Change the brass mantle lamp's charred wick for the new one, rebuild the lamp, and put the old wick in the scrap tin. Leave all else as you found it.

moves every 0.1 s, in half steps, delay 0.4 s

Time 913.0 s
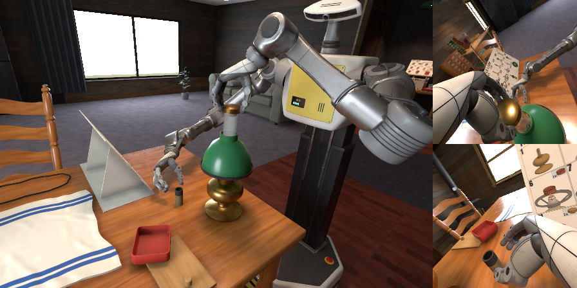C524 R465627436553550432421500439042t514523633i525580635m507581635r489580631e506595561 L514545422501600501592500461054t513483634i525414635m507413635r489421632e594538359

R516510482t500498501i500499500m500499500r500499500 L503470500t498510500i500492500m500492500r500487500
R511506491t501504500i500494500m500495500r500495500 L504454501499498502500r500488500
Rt501508500i500490500m500492500r500492500 L508442496t499504500i499498500
Rt502510500i500489500m500490500r499490500 L519444481500496500500m499500500
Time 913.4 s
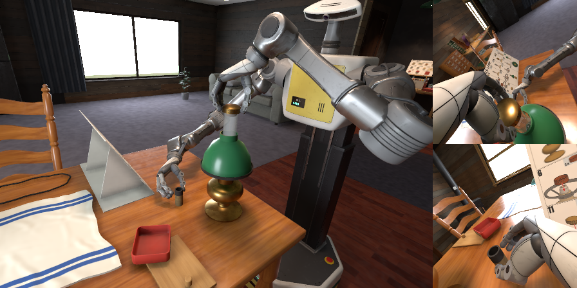C524 R469630431553550431421500439037t514525633i525577635m507579635r489580631e508598557 L514545421501600501592500461057t513484633i526412635m507411635r489418632e593538359

Rt502510500i500495500m500490500r499490500 L531454464500494500500
Rt500498500i500500499m500495500r500495500 L548474441500492500500
Rt501509497i499493497m500498498r500495500 L560490425500490500500
Rt502520493i498487496m499496497 L567504415500488500500
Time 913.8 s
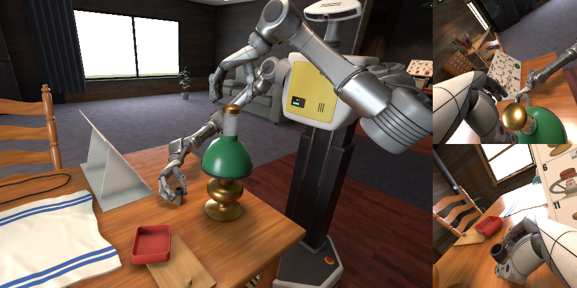C524 R471632429553550431421500439027t515528634i525571636m507573635r489574631e510599555 L514535421500600501593500462073t511494634i525405636m507404635r489405632e592532359

R503496500t503531489i498483495m499494497 L568508413500488500500
R502484501t503528490m500492497 L568510416498488499500
R500472500500498503500t502526491 L567510418498488499500e591512480
R501462498500492510500t502526491i498482494 L561512426498488499500e585518485
